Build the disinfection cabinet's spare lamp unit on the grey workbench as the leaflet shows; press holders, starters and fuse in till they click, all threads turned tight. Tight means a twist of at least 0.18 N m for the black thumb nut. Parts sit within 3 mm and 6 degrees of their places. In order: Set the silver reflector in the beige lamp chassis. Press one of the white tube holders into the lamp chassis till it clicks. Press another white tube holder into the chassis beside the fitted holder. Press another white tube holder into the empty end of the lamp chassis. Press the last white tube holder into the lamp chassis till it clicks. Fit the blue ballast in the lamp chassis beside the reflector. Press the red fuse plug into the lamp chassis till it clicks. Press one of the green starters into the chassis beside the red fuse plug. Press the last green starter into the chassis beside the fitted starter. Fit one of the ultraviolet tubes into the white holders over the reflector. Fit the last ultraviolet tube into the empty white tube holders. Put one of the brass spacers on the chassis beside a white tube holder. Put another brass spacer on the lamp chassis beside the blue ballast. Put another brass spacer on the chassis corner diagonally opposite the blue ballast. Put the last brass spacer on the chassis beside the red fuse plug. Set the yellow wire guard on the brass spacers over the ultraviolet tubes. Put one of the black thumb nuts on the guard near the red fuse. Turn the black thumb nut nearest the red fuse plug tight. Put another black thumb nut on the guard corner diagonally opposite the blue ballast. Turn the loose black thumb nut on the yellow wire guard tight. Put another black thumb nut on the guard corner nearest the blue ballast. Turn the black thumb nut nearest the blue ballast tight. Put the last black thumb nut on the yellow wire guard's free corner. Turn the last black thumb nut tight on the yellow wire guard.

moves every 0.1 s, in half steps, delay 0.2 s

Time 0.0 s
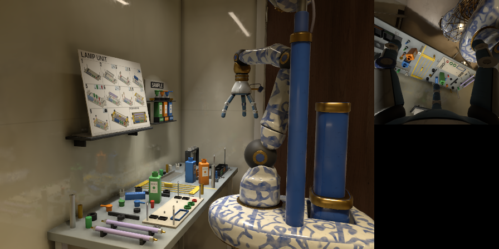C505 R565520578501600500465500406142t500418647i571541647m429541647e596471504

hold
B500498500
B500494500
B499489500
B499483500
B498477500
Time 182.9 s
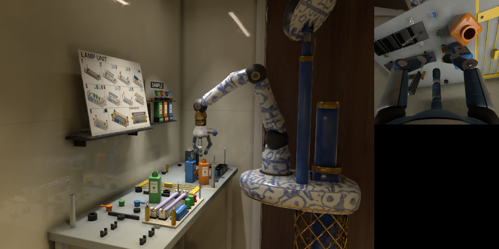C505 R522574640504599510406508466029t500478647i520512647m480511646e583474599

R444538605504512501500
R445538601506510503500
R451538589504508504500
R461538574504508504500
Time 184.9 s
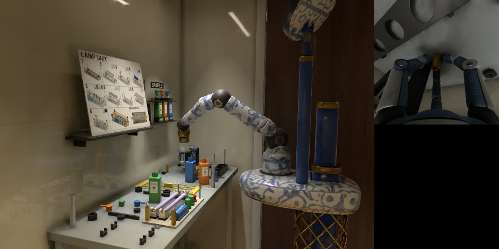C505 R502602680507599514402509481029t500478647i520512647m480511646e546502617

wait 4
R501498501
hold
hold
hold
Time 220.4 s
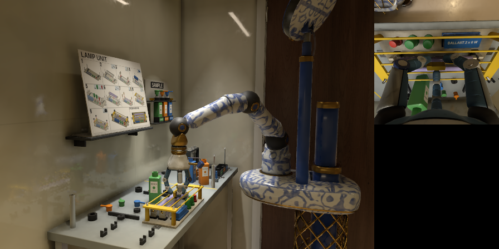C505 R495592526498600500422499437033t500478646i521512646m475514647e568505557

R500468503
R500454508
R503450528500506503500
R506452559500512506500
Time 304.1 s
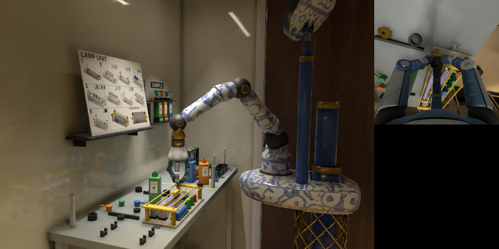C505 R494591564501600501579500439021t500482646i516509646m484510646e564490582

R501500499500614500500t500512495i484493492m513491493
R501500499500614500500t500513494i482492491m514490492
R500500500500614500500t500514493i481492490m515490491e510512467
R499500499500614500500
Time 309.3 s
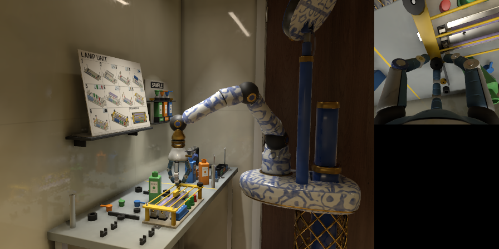C505 R494592564500600501413501450034t500476647i521513646m478513647e569495567

R501498501500382500500
R500500500500382500500
R499500501499382499500e492492528
R500498500499382499500
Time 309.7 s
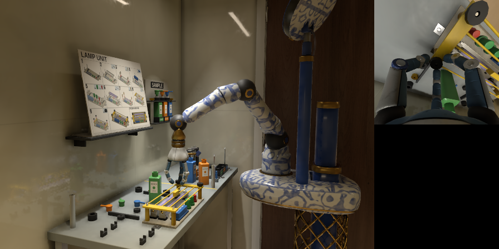C505 R494592564500600501481501402034t500476647i521513646m478513647e567492573

R500498500500380500500
R501498501499390501500
R500500500499430501500
R500500500500472500500
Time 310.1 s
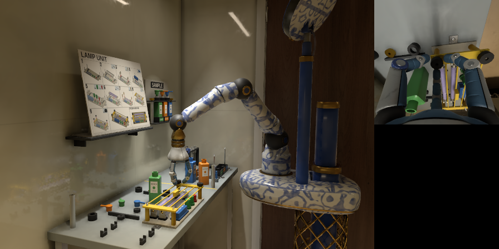C505 R494592564500600501562500422034t500476647i521513646m478513647e565491579

hold
hold
Rt500503500i498499500m503498500
Rt500505500i496497500m505497500
hold
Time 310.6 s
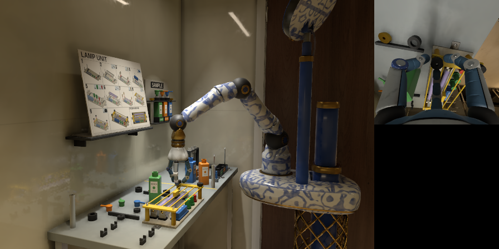C505 R494592564500600501578500437034t500476647i521513646m478513647e564490582

Rt500505500i496497500m505497500
Rt500505500i496498500m505497500
Rt500500499i498499500m503498500
Rt500505498i493496497m507496496
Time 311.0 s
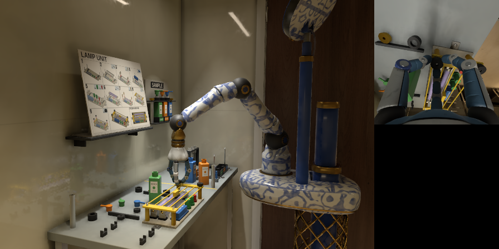C505 R494592564500600501577500437023t500481647i517510647m483510648e564490582

Rt500510495i487492493m514492492
R500500500500508500500t500515493i482490489m518490488
R500498500500548500500m517490490e507502482
R501498501500592500500
R501498501500616500500t500513494
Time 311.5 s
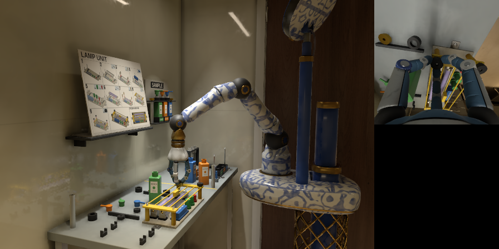C505 R494592564500600501573500432020t500482646i516509646m485509646e564490582

R501498501500620500500m517491491
R500498500500620500500e511510466
R501500499500620500500
R501500499501620499500
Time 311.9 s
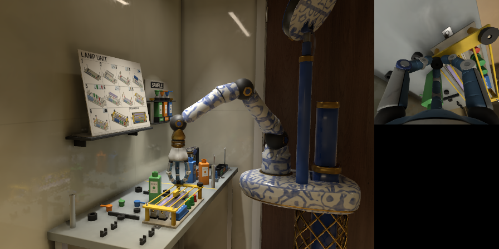C505 R494592564500600501501501400020t500482646i516509646m485508646e566491577

R501500499501620499500e510516467
R501500499500620500500
R501500499500620500500
R500500500500620500500e508520466
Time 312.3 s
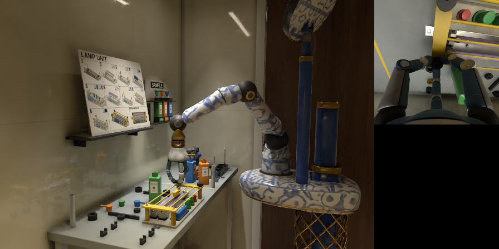C505 R494592564500600501424501435020t500482646i516509646m485508646e568494570

R500500500500620500500
R499500499500618500500
R499500499500620500500e506524469
R499502499501618499500
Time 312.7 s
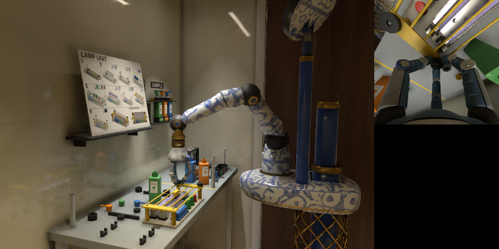C505 R495592564500600501401500517020t500482646i516509646m484508646e570498563

R500502500501620499500
R500500500500620500500i484490491m518492490e506526472
R500502500501620501500
R499502501503618500500
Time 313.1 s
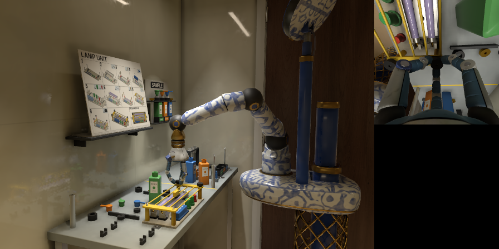C505 R495592564501600501449500586020t500482646i516509646m484508646e571502557

R499502501501620499500
R499502501500620500500e503530477
R499502501500620500500
R499502501501620499500
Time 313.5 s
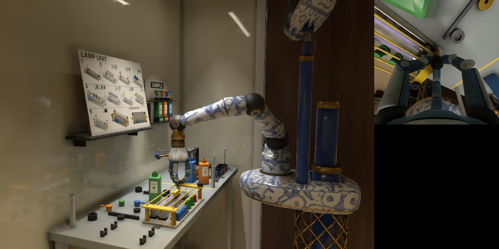C505 R495592564501600501533499595020t500482646i516509646m485509646e572508552

R500502503501620499500e501530479
R500502503503620500500
R500502503501612499500
R500502503500570500500
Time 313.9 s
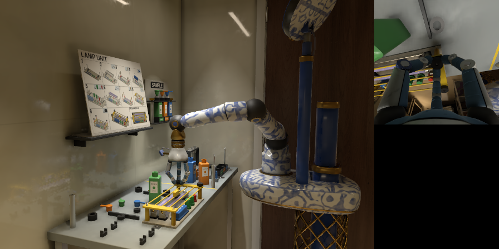C505 R494592563500600500593499536020t500482646i517509646m485509646e572514548

R500502503500528500500
hold
hold
R500502503501502499500t500510495i487493493m512493493
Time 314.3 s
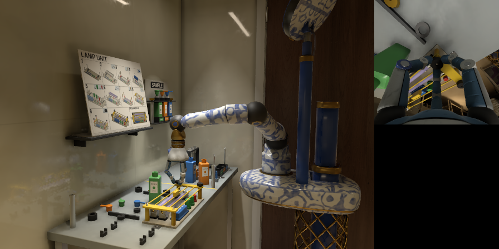C505 R494592563500600500600500493020t500482646i517509646m485509646e573517546

Rt500503499i495498498m504498498
R500502503500492500500t500499500i501500500m499500500e501504499
R500502503500474500500t500498500i501500500m499501500
R501502501500438500500t500498500i502500500m499501500
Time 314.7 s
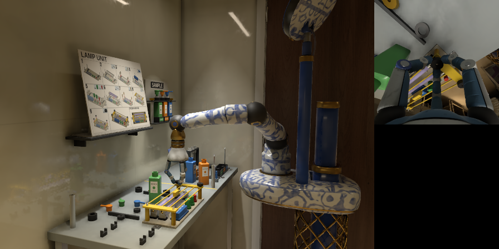C505 R494592564500600501600500492021t500482646i517509646m484509646e573517546

R501502501500404500500t500498500i502501500m499502500e499478513
R500502503500386500500t500496500i504501500m497504500
R500500503500384500500t500497500e497476517
R501500501499382501500i502501500m498505501
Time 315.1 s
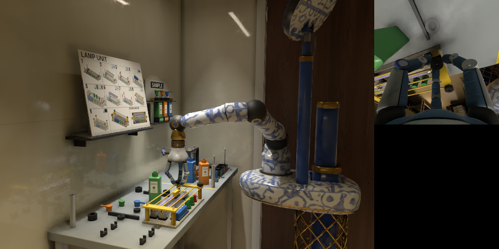C505 R494592564500600501591499542026t500479646i519511646m482508646e573515547

R501500499499382501500m498504501e499474518
R500500500500384500500i499500500
R499500501500386500500
R500500500500386500500e496476521
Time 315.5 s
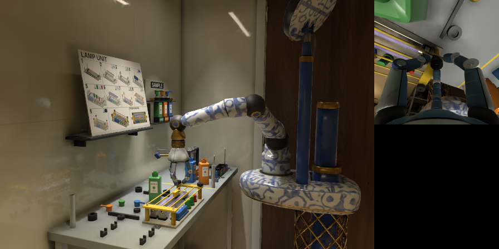C505 R494592564500600501528499596031t500477646i522511646m480512646e572509551

R500498500499384501500t500499500
R500498500499384501500i500501500m499499500e496476521
R501498501500384500500
R500500500500384500500t500499500i501501500
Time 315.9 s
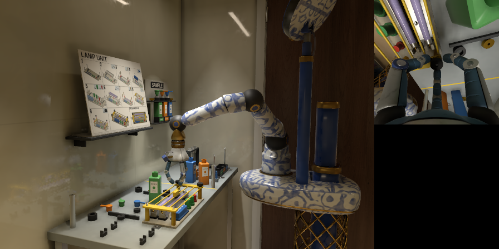C505 R494592564500600501448499585033t500476646i521511646m479514647e571504556

R500500500500384500500
R500500500500384500500e493482527
R500498500500386500500t500499501
R500498500499386499500
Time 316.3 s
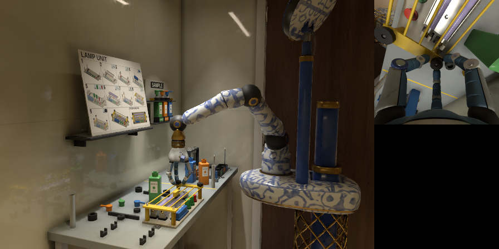C505 R494592564500600501402500517034t500476646i521512646m478513647e570499562

R500500503499384499500e492484528
R500500500500384500500
R501498499500384500500
R500498500499386501500
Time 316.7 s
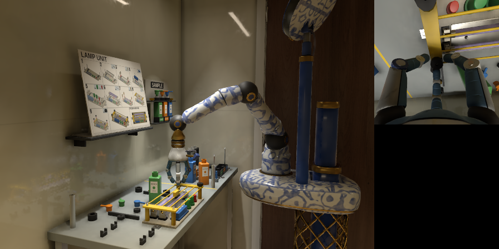C505 R494592564501600501421501438034t500475647i522512646m478513647e568495568

R499498501499386501500e493490527
R500498500500384500500
R503500500500384500500
R500498500500384500500
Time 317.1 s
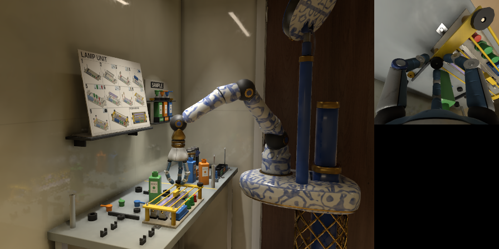C505 R494592564500600501493501400034t500475647i522512646m478513647e567492574

R499498501500384500500e490494524
R500500500500384500500
R500500500500394500500
R500498500500432500500
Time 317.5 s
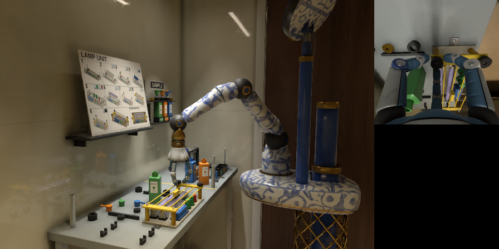C505 R494592564500600501570500429034t500475647i522512646m478513647e565491580

R500498500
R501500499500496500500
hold
Rt500504500i498499500m502498500
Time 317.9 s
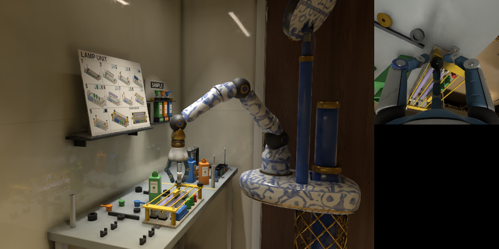C505 R494592564500600501593500463034t500475647i522512646m478513647e563490583

Rt500506500i496498500m504497500
Rt500506500
Rt500506500i496498500m504498500
Rt500506500i496498500m505498500
Rt500501499i499500500m504498500
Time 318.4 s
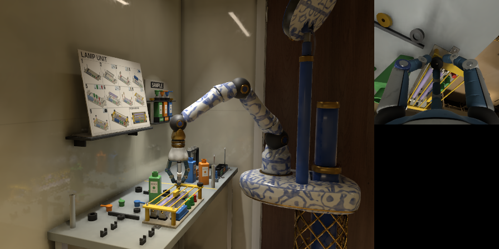C505 R494592564500600501593500463027t500480647i519511647m481511647e563490583

Rt500505498i495497498m505497498
Rt500514493i484490491m515491491
Rt500519491i478487487m521488487
Rm520488488
R500498500500506500500
R500498500500544500500i480489488m519488488
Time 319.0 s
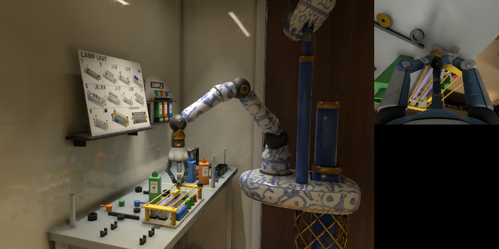C505 R494592564500600501593500462020t500483647i517509646m485509646e563490583

R500498500500584500500e510502479
R500498500500606500500t500518490i478488487m520487487
R501500499500608500500t500521489i476487485m523485485
R501500499500610500500t500523487i473485482m525484482e511506472
